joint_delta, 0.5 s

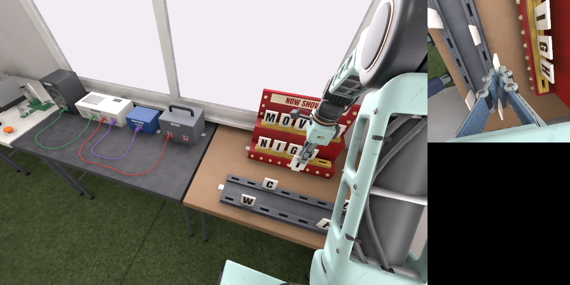R joints -13 28 -18 105 12 48 -101, 506 -7 203, 0 0 -100, 100 1 0, 5. Torso joints 356. Base. Camera -5 161 752, 64 22 -74, 32 -95 0

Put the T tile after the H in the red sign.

R627619515312514566409495 B500500500
